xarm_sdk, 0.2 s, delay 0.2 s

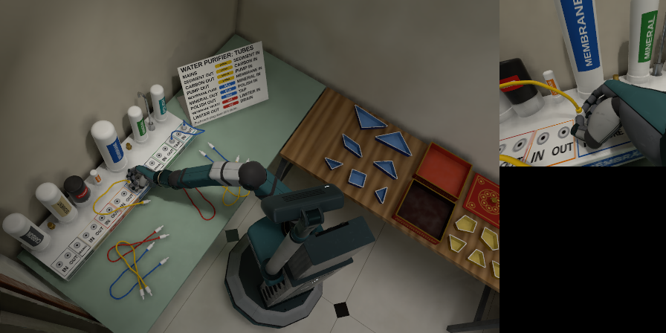R 474 599 74, -7 81 -59, 99 11 3, 0, tips 19 33 106, 18 58 109, 6 33 91. Base. Camera -260 534 1580, 38 -26 -89, -37 -92 11
arm.set_servo_cartesian([473.6, 598.9, 73.5, 177.0, -53.9, 98.5])
arm.set_gripper_position(0)
arm.move_thumb(19.4, 33.4, 106.4)
arm.move_index(18.2, 58.2, 108.6)
arm.move_middle(5.9, 33.1, 91.0)
base.move(0.0, 0.0, 0.0)

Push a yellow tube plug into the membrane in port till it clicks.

arm.set_servo_cartesian([473.5, 598.0, 69.0, 177.0, -53.9, 98.5])
arm.move_thumb(19.2, 48.5, 98.1)
arm.move_index(22.1, 42.1, 98.0)
arm.move_middle(5.8, 33.1, 91.2)
